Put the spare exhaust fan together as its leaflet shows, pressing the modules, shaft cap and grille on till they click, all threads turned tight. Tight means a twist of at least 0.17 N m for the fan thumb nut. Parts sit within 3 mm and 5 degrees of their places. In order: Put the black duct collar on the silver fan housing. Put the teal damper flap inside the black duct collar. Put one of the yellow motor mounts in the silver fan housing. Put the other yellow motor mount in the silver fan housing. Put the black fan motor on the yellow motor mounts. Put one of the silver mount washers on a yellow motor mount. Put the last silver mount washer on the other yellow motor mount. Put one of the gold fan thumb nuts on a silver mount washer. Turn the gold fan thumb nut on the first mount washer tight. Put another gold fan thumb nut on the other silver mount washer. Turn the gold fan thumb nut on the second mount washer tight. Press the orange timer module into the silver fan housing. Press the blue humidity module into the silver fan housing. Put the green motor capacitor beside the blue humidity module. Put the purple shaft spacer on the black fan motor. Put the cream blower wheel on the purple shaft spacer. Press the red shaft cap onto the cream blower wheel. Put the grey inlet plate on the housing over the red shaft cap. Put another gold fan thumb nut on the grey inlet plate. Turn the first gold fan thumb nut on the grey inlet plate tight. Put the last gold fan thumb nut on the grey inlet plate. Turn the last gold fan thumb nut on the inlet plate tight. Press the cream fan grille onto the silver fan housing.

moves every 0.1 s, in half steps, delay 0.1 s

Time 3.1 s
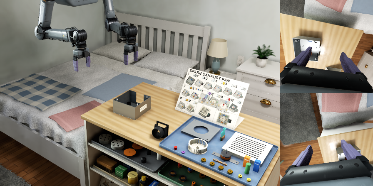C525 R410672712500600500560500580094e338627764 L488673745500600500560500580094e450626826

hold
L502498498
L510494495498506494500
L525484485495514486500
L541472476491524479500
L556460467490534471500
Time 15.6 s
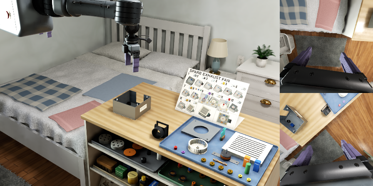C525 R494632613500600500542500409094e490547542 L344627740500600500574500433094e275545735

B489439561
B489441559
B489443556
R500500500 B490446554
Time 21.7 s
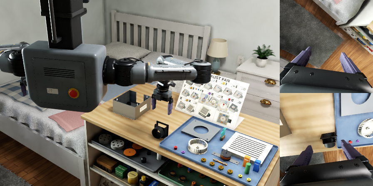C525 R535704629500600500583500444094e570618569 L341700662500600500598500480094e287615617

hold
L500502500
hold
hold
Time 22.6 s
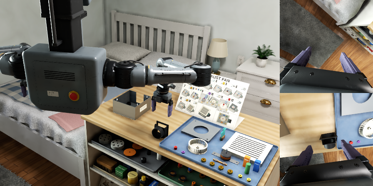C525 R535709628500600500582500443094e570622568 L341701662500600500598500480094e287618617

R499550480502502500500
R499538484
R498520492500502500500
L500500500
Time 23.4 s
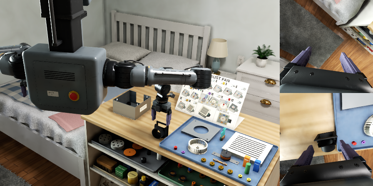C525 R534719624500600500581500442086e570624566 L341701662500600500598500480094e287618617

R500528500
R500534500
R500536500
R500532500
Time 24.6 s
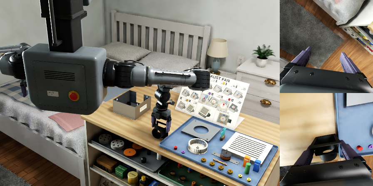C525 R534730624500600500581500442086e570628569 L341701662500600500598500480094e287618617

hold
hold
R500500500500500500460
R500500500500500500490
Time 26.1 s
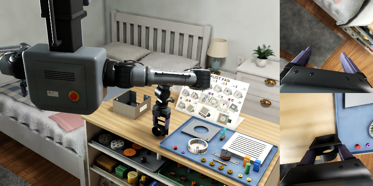C525 R534725624500600500582500443068e570626567 L341701662500600500598500480094e287618617

R483468523500470500500
R480476527500464500500e496492534
R480480529500462500500e496488536
R482480529500464500500
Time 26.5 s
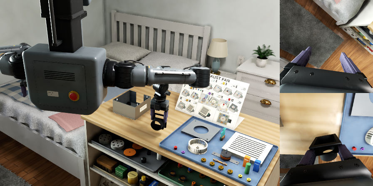C525 R531718628500600500592500462068e570625572 L341701662500600500598500480094e287618617

R480482527500464500500
R480482527500462500500
R480482527500462500500
R480480529500464500500e492480536
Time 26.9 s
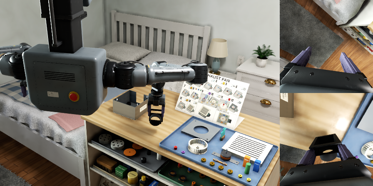C525 R527713634500600500599500490068e569623579 L341701662500600500598500480094e287619617

R480480529500464500500e488468539 Le500500500
R480480529500464500500e486462539
R480482527500464500500e486468535
R482482527500462500500e486476531 Le500496500
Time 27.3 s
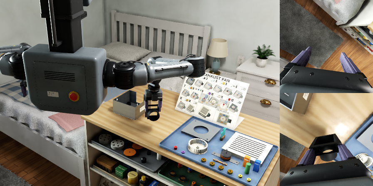C525 R522709641500600500598500518068e566617588 L341701662500600500598500480094e287619617

R480480527500462500500e486478531
R480480529500464500500e482470535
R480482527500464500500e482474531
R480480527500462500500e484480527
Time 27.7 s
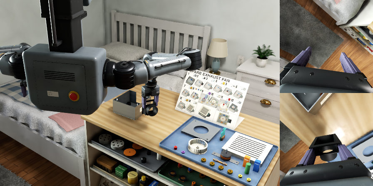C525 R518705647500600500589500545068e563611595 L341701662500600500598500480094e287618617

R480480527500462500500
R480480529500464500500
R480482529500464500500e480482529
R480484529500464500500e476468529
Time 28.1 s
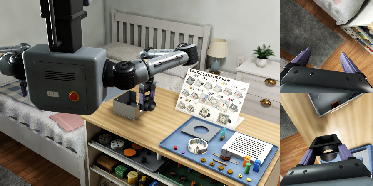C525 R514700654500600500571500571068e558607603 L341701662500600500598500480094e287618617

R480486529500464500500e474468529
R480490529500462500500
R478494531502462500500
R478498531502464500500
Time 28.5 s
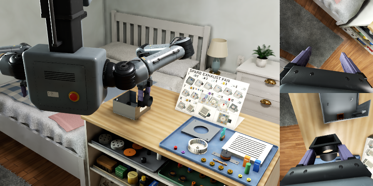C525 R510698660500600500551500586068e554602608 L341701662500600500598500480094e287618617

R478500531500464500500
R478500531500464500500
R478498533500464500500
R478498533500462500500
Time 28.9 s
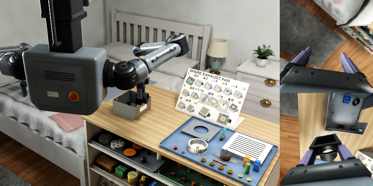C525 R505698667500600500525500597068e549601614 L341701662500600500598500480094e287618617

R478500533500462500500
R478500531500464500500
R478500531500464500500
R478500531502464500500e467486524
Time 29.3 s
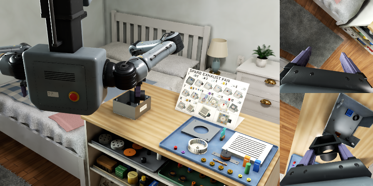C525 R500698674499600500496500600068e543600620 L341701662500600500598500480094e287618617

R476500531502464500500e467490524
R478498533500462498500e467494524
R478500533500462500500e465496524
R478498533500464500500
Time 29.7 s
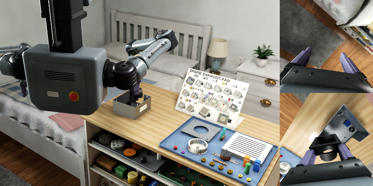C525 R495698682500600500464500593068e533598627 L341701662500600500598500480094e287618617

R478498531500464500500
R476500531500464500500
R476500531500462500500
R478500533502462500500
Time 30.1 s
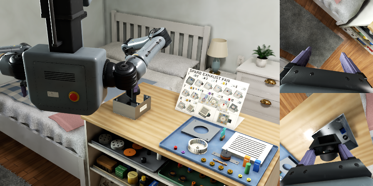C525 R490698688500600499443500582068e527597631 L341701662500600500598500480094e287618617

R478500533502464500500e441464517
R478500531500466500500e419440513
R483496525500472500500e425448508
R489498517500478500500e448468503
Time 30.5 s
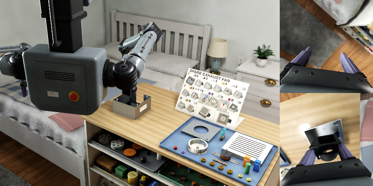C525 R486698695500600500422500563068e514591635 L341701662500600500598500480094e287618617

hold
hold
R500502500500500500500
hold
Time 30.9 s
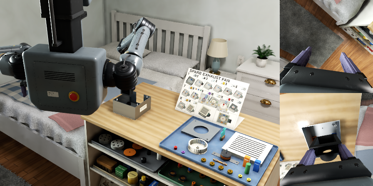C525 R484698697500600500416500555068e507587635 L341701662500600500598500480094e287618617

R500500500 B501500500
B508496499
B520490498
B534483498
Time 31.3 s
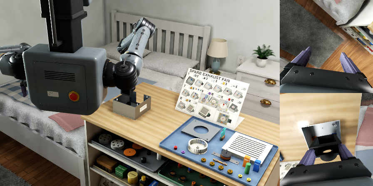C525 R484698698499600499416500555068e508587636 L341701663500600500598500480094e288618618

B544478497
B549476497
B547477497
B541480497
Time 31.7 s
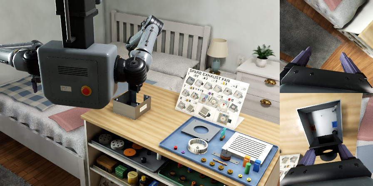C525 R498698713500600500417500556068e521587651 L355701680500600500598500480094e300618635

B530485497
B516491499
hold
hold
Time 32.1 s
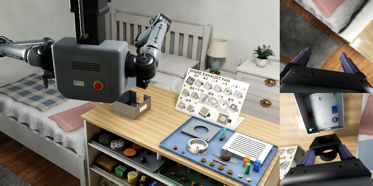C525 R510697726500600500417500556068e531587663 L366701693500600500598500479094e310618648

hold
hold
hold
hold
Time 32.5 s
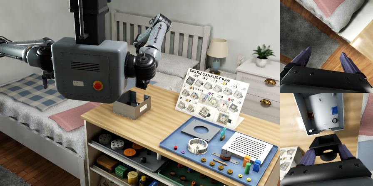C525 R508698725500600500417500556068e531587663 L365701692500600500598500479094e310618647

hold
R500482500
R500474502
R500508502
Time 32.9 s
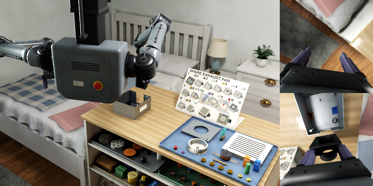C525 R509695725500600500417500556068e531585662 L365701692500600500598500479094e310618648

R500552502
R498556500
R498536502
R500516502
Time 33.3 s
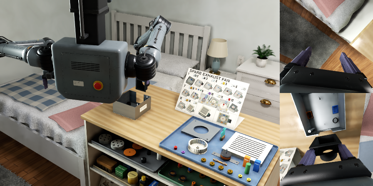C525 R508703725500600499417500556068e530590664 L365701692500600500598500479094e310618648

hold
hold
hold
R500504498
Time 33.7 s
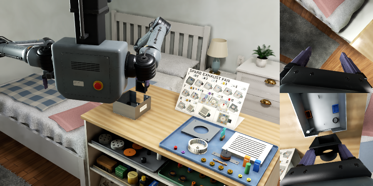C525 R508705725500600500417500556068e530592665 L365701692500600500598500479094e310618648

R500510496
R498516496
R498516496
R498514498
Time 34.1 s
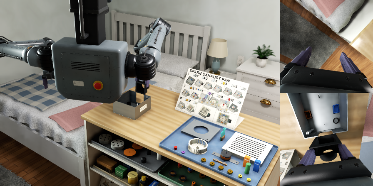C525 R508708724500600500417500556068e530593665 L365701692500600500598500479094e310618648

R500512500
R500510500
R500508500
hold
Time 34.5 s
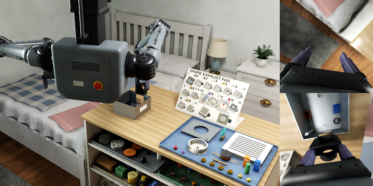C525 R508710724500600500417500556068e530595666 L365701692500600500598500479094e310618648

R500502500
R500502500
hold
hold
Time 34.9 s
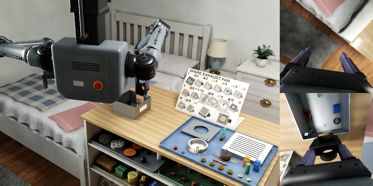C525 R508711724500600500417500556068e530595666 L365701692500600500598500479094e310618648

hold
R500504500
R500512500
R500522500
R500532500
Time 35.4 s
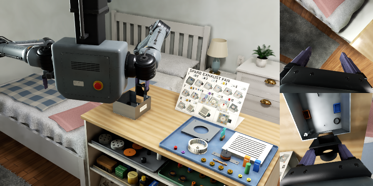C525 R508713724500600500417500556068e530596666 L365701692500600500598500479094e310618648

R500538500
R500538500
R500538500
R500538500502500500500
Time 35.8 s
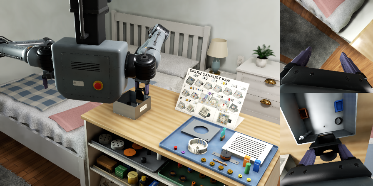C525 R508722724500600500417500556068e529603668 L365701692500600500598500479094e310618648

R498532498
R498524498
R498516500
R498510498
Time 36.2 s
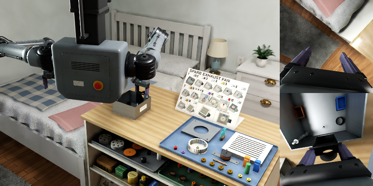C525 R508728724500600500417500556068e528608669 L365701692500600500598500479094e310618648

R500504498500502500500
hold
hold
R498502498500500500510
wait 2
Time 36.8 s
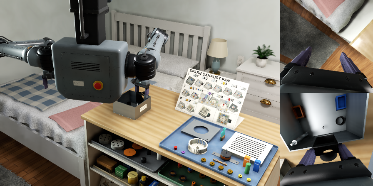C525 R508728724500600500418500557068e528608669 L365701692500600500598500479094e310618648

hold
hold
hold
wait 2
R502488500
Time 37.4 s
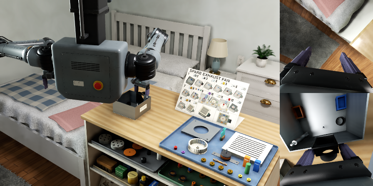C525 R508728724500600500418500557078e528608669 L365701692500600500598500479094e310618648

R502472500
R502448500
R504432498500502500500
R511434491500508500500
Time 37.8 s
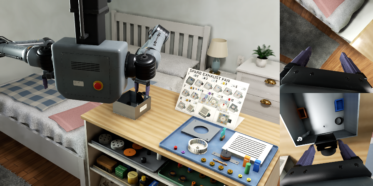C525 R508720724500600501418499557078e529603668 L365701692500600500598500479094e310618648

R521450481498516500460
R532470472498524500460
R540488464500532500460e559492475
R544498460500534500500e576512472
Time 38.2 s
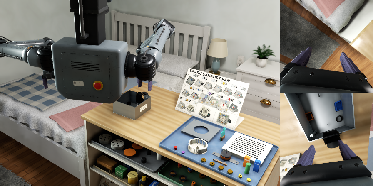C525 R515711718500600501429500571072e540594662 L365701692500600500598500479094e310618648

R546500459500536500460e578522470
R546500459500536500462e572518466
R546500459500536500500e568520464
R547502457498536500500e564524462
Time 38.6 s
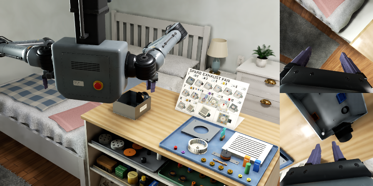C525 R525710709500600501451499587024e556598655 L365701692500600500598500479094e310618648

R547502457498536500500e562528459
R546500459500536500500
R546500459500536500500
R546504459500536500500e551520453
